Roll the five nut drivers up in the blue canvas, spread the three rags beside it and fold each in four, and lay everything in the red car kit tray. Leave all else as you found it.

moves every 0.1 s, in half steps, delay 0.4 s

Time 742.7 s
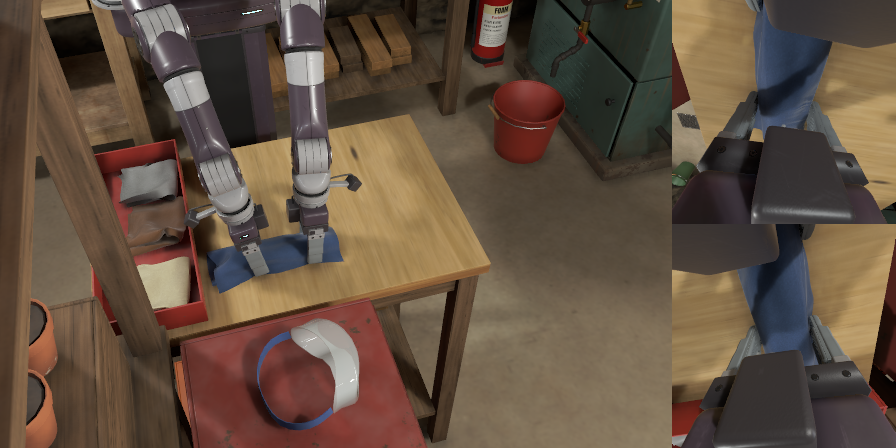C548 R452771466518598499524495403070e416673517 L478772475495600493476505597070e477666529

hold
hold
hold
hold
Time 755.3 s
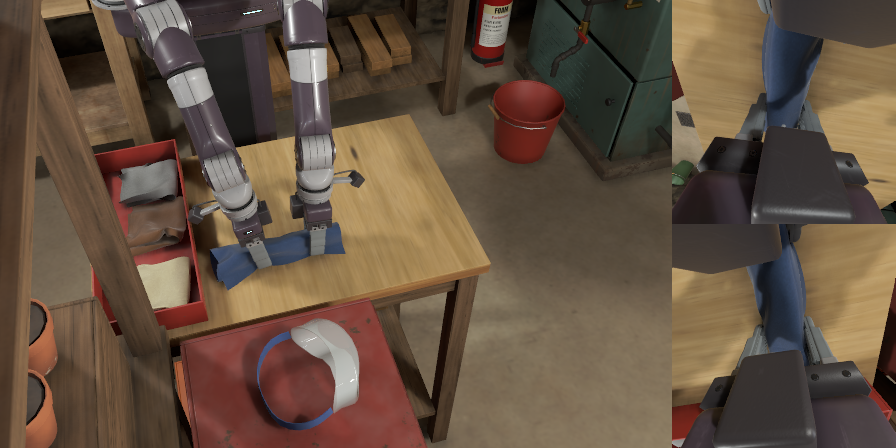C548 R454771470518598499524495403052e417671518 L480772478495600493476506597045e478664529

R515496531 L518498531
R517496530 L518498531
R517498530 L518498531
R515498529 L517496530
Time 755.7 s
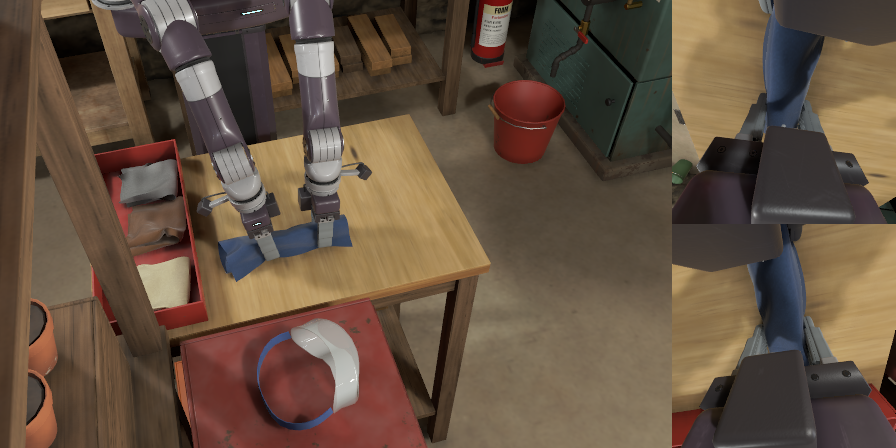C548 R458771475519598499525495403052e419669519 L484772483495600493476506597045e481660530

R515498529499502502500 L517496530
R515496529 L516498527
R513496524 L515498526
R510496522500500500508 L513498524
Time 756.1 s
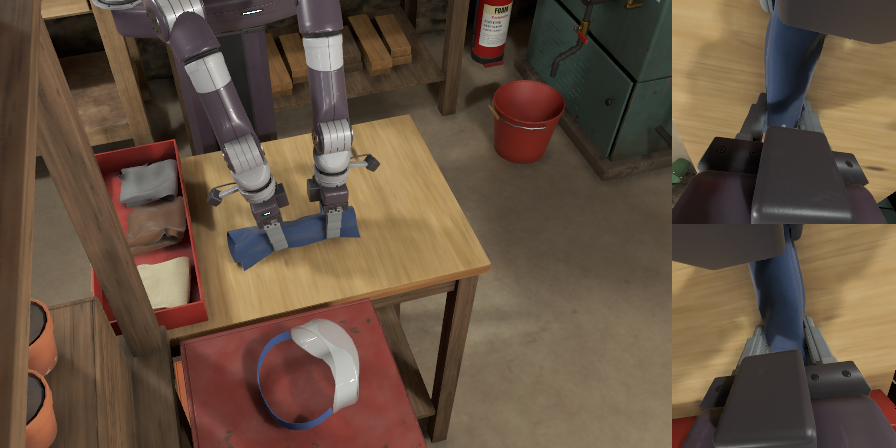C548 R462771481519598499525495403052e423666522 L488772489495600493476506597045e484657531

R509498521 L510496519
R507498516 L509498518
R505498512 L507498514
R504496511 L504496511
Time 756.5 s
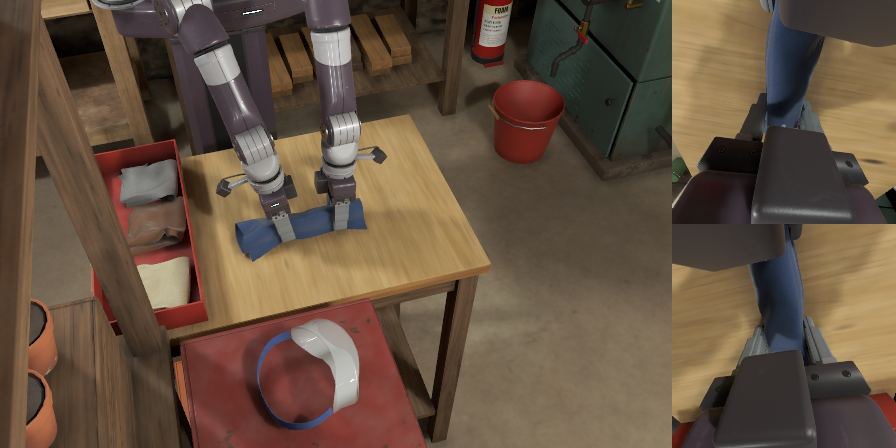C548 R465771486518598499524495403052e426664525 L492772494495600493476506597045e487655532

R502496507501500498500 L502494510
R499496504 L500494506501500498500
R497494503501500496500 L499492504501500496500
R497494503500502494500 L499488504502500494500
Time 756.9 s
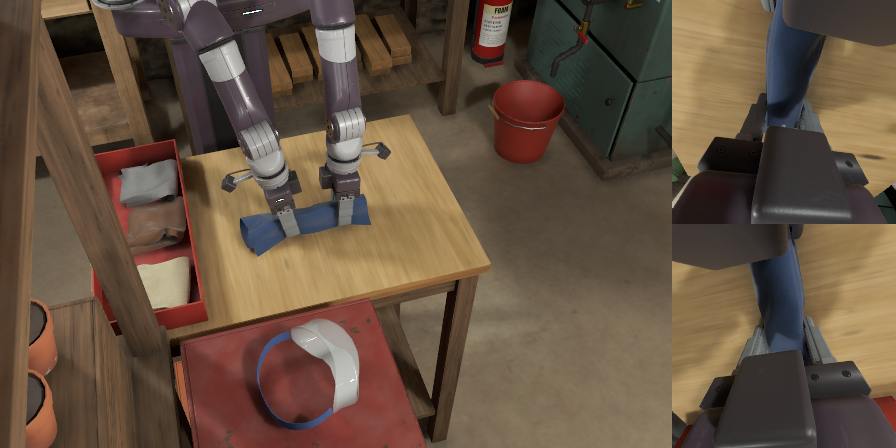C548 R467771490518598499524495403052e427663526 L494772497495600493476505597045e489653533

R499494504501502493500 L499486504501502493500
R500494503501500493500 L499488504501502493500
R499492502501500496508 L499488504
R499494502501500496500 L500490503503500497500
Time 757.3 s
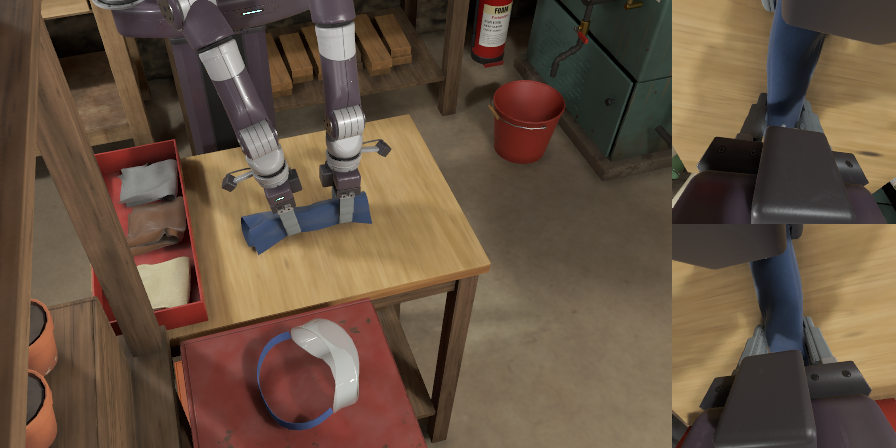C548 R468771490520598500524495403052e427662527 L494771498496600494476505597045e489652533

hold
hold
hold
hold
